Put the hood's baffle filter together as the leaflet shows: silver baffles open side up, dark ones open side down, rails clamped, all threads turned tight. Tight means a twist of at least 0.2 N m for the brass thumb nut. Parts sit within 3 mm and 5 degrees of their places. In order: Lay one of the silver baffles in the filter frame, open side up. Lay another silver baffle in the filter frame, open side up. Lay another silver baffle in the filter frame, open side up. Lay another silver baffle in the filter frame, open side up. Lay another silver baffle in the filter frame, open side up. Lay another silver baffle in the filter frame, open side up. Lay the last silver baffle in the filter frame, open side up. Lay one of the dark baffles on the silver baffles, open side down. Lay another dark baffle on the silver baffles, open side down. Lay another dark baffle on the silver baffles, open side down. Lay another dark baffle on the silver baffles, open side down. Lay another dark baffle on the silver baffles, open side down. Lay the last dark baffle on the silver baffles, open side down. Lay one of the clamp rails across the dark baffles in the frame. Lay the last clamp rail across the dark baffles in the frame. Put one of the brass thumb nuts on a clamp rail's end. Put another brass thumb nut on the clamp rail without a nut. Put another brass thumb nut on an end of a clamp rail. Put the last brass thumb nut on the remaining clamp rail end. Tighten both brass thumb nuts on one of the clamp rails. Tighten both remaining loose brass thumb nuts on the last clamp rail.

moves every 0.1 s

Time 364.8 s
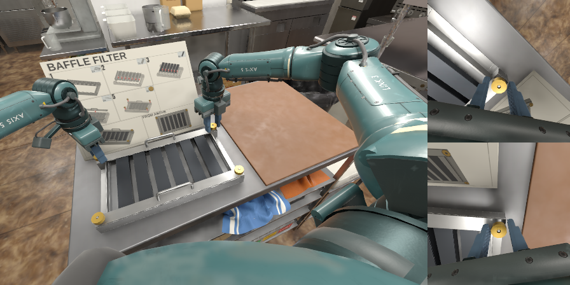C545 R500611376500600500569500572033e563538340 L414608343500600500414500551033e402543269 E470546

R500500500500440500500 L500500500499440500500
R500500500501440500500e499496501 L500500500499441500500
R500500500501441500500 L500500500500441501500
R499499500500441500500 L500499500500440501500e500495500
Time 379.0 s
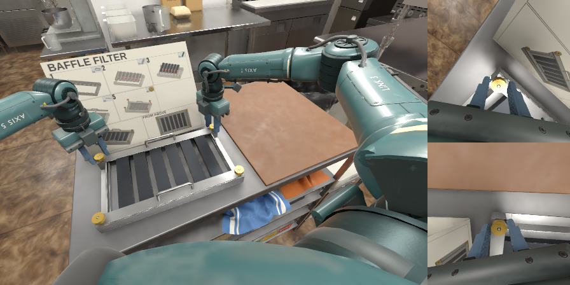C545 R499611376500600500572500431033e562538341 L414608343500600500552500585033e402544269 E470546

R501500501500440500500e500498500 L500500500500440500500
R501501500501441500500 L500500500500440500500
R500500500501441500500 L500500500500440500500
R500500500500440500500 L500500500500440500500
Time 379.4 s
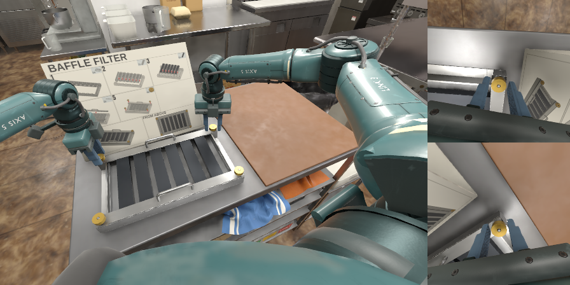C545 R500612376500600500599500513033e563539340 L414609343500600500465500594033e402544269 E470546

R500500500500441500500 L500500500499441501500
R500500500500441500500 L500500500499441501500
R500500500500440500500 L500500500500441500500
R500500500500440500500e500498500 L500500500500441500500
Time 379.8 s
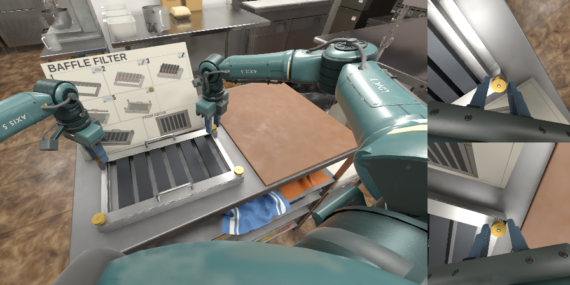C545 R500611376500600500551500586033e563540340 L414609343500600500405500531033e402545269 E470546

R500500500501441500500 L500500500500441500500
R500499500501440500500 L500499500500440501500e500496502
R500500500500441499500 L500499500499440501500
R500500500500441499500 L500500500499440500500
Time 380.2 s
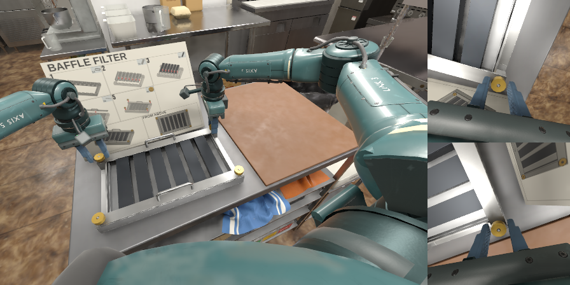C545 R500611376500600500465500594033e563539340 L414608343500600500416500445033e402543269 E470546

R500500500500441500500 L500501500500441500500
R500500500500448500467 L500500500500449500467
R500500500500490500500e500497500 L500500500500491500500
R500500500500535500500 L500500500500535500500
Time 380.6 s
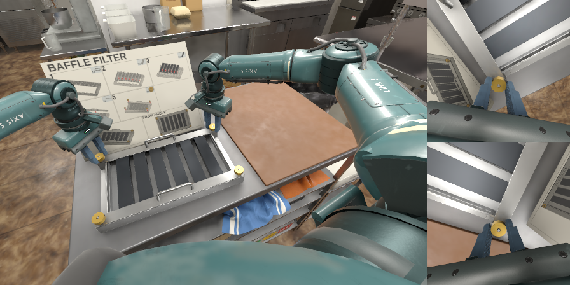C545 R500611376500600500419500559027e563539340 L414608343500600500460500408025e402543269 E470546

R499500500500556500500 L500500500500555500500
R500500500500560501500 L500500500500559500500
R500500500500560501500 L500500500501560500500
R499500500500559500500e499498500 L500500500501560499500
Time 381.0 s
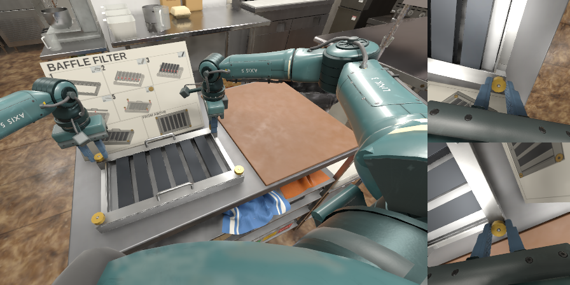C545 R500611376500600500491500600026e563539340 L414608343500600500405500470025e402543269 E470546

R499500500500560500500 L500500500500560499500
R499500500500560500500 L500500500500560499500
R499500500500559501500 L500500500500559499500
R499500500500560501500e500498500 L500500500500560499500
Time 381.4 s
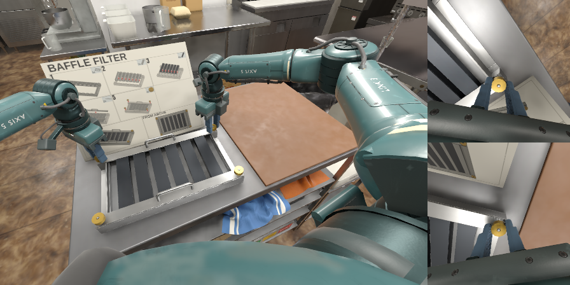C545 R500611376500600500572500569026e563539340 L414609343499600500417500556025e402544269 E470546

R500500500499560500500 L500501500500560499500
R500500500500495500500 L500500500500495500500
hold
hold
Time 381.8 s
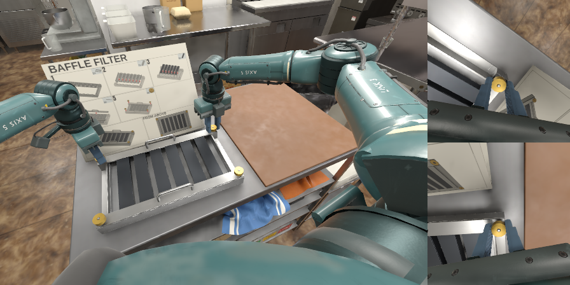C545 R500612376500600500584500554024e563540340 L414609343500600500428500570024e402544269 E470546

hold
hold
R500500500500514500500
R500500500500529500500
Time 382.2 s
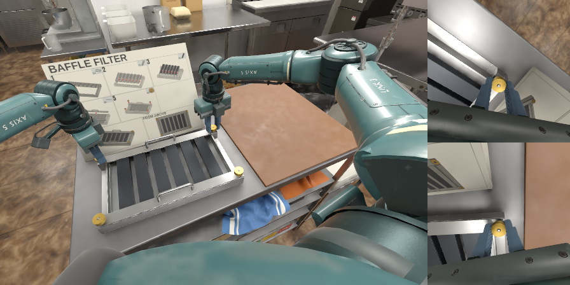C545 R500612376500600500588500548024e563540340 L414609343500600500428500569024e402544269 E470546

R500500500500536500500
R500500500500500500500
hold
hold
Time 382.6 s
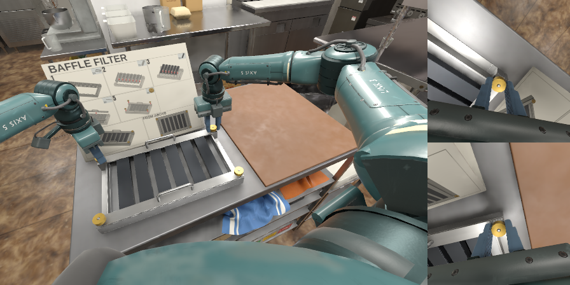C545 R500612377500600500593500536024e563540340 L414609343500600500428500569024e402544269 E470546

hold
hold
R500500500500501500500 L500500500500503500500
R500500500500514500500 L500500500500515500500
R500500500500530500500 L500500500500530500500
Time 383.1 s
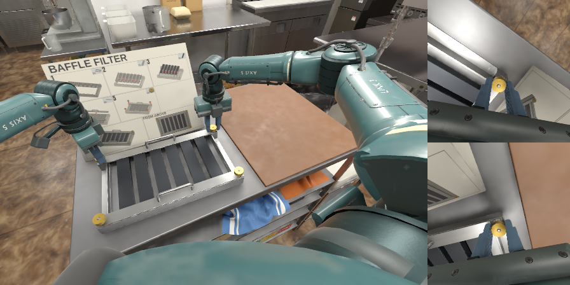C545 R500612377500600500596500529024e563540340 L414609343500600500433500575024e402544269 E470546

R500500500500538500500 L500500500500538500500
R500500500500539500500 L500500500500540500500
R500500500500539501500 L500500500500539500500
R499500500500537501500 L500500500500536500500
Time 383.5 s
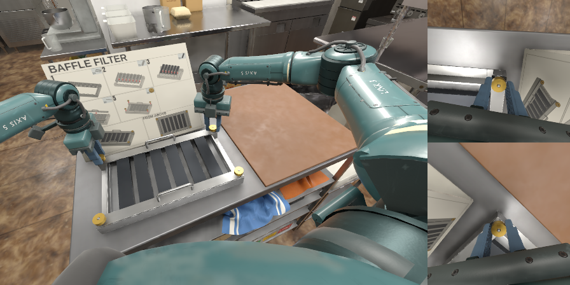C545 R500612377500600500597500475026e563540340 L414609343499600500483500598026e402544269 E470546

R499500500500524500500e499497500 L500500500500523499500
hold
hold
hold
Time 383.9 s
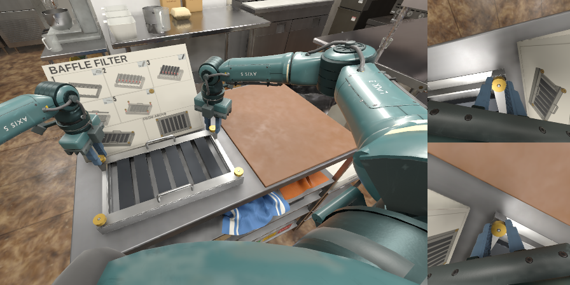C545 R500613377500600501590500456026e563540340 L414610343500600500503500600024e402545269 E470546

R499500500500501500510 L500500500500501500512
hold
hold
hold
R501499500 L500499500
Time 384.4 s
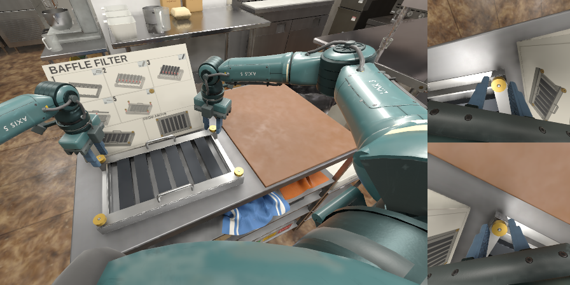C545 R500613377500600501589500455036e563540340 L414610343500600500503500600036e402545269 E470546

R501496500 L500496500
R500492500 L500492500
R500485500 L500485500
R500479500500500500540 L499479500500500500540
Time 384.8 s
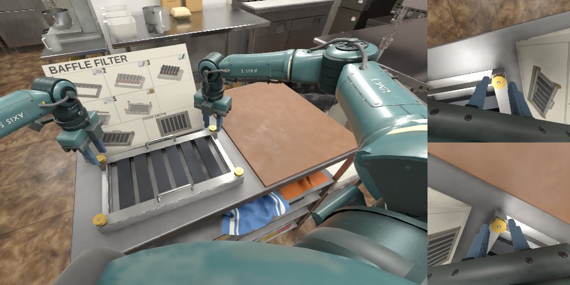C545 R500609376500600501589500455036e563539340 L414606343500600500503500600036e402543269 E470546

R501474500500500500540 L499475500500500500540
R503471501500500500540 L497471499500500500540
R510464504500500500540 L490464496500500501540
R519459508499500500540 L481459493500500500540
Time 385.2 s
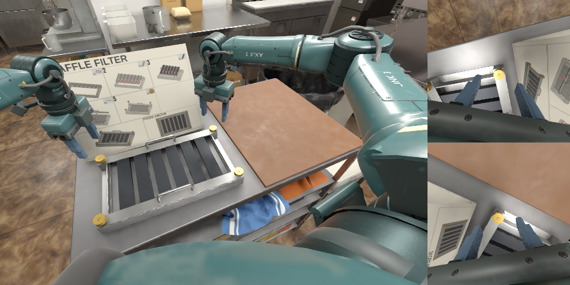C545 R502596377500600501589500455067e566534340 L412594342499600500503500600067e400536268 E470546

R528461511499500500540 L472461489500500500540
R531467513500500500534 L469467488500500500534
R526476511 L474476489
R519484507 L481484492
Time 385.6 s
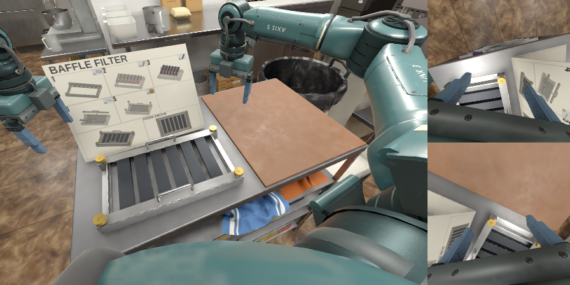C545 R513582382500600500589501455103e573529337 L400579338500600501503499600103e394529262 E470546

R510492504 L490492497
hold
L500500500
hold
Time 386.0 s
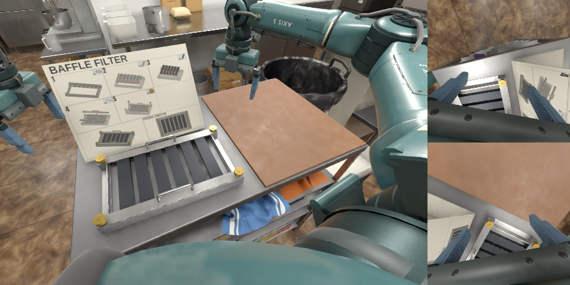C545 R516579383500600500589500455110e574529337 L398577337500600500504500600110e393528261 E470546

hold
hold
hold
hold
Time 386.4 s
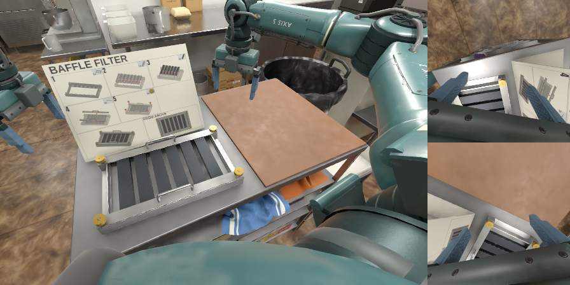C545 R516580383500600500589500455110e574529337 L398577337500600500503500600110e393528261 E470546

hold
hold
hold
hold
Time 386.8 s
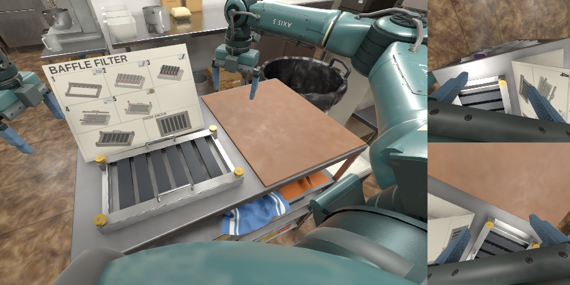C545 R516580383500600500589500455110e574529337 L398577337500600500503500600110e393528261 E470546

done
